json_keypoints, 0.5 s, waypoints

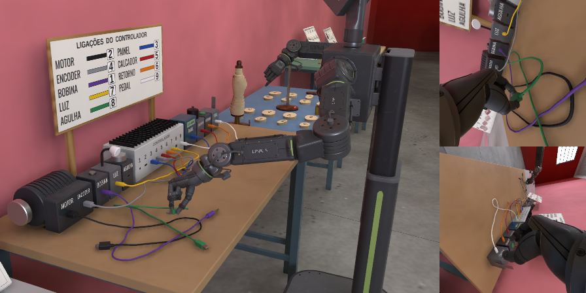R 450 -368 224, 58 5 -81, -9 100 0, 14, tips 12 21 104, 13 58 105, 6 36 62, -8 34 55, -18 33 50. L 400 648 60, 7 49 -87, -99 11 -2, 2, tips 9 -30 104, 15 -50 105, 5 -38 53, -8 -36 46, -19 -35 42. Base. Camera -143 1684 652, 35 -88 -33, -92 -38 2
{"right": {"points": [381.1, -373.5, 321.7, 451.9, -384.3, 224.0, 448.9, -350.7, 223.9], "thumb": [12.5, 20.7, 104.4], "index": [12.7, 57.7, 105.4], "middle": [5.7, 36.3, 61.7], "ring": [-8.3, 33.6, 55.5], "little": [-18.1, 33.0, 50.0]}, "left": {"points": [390.9, 588.2, 163.8, 389.1, 648.7, 59.6, 410.5, 646.4, 60.1], "thumb": [9.0, -29.8, 103.7], "index": [15.2, -50.3, 105.0], "middle": [5.4, -37.6, 52.7], "ring": [-8.2, -36.5, 46.4], "little": [-18.6, -35.2, 42.2]}, "base": [0.0, 0.0, 0.000]}

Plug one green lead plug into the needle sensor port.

{"right": {"points": [380.9, -373.5, 321.7, 451.8, -384.4, 224.0, 448.7, -350.4, 224.0], "thumb": [12.6, 20.7, 104.4], "index": [12.5, 56.9, 105.3], "middle": [5.7, 36.4, 61.9], "ring": [-8.3, 33.5, 55.5], "little": [-17.6, 33.2, 49.5]}, "left": {"points": [382.7, 547.1, 156.1, 409.9, 609.8, 56.9, 427.2, 599.7, 57.4], "thumb": [17.6, -52.6, 93.8], "index": [17.2, -27.8, 94.0], "middle": [5.3, -37.7, 53.3], "ring": [-8.3, -35.8, 47.0], "little": [-18.4, -35.2, 42.1]}}
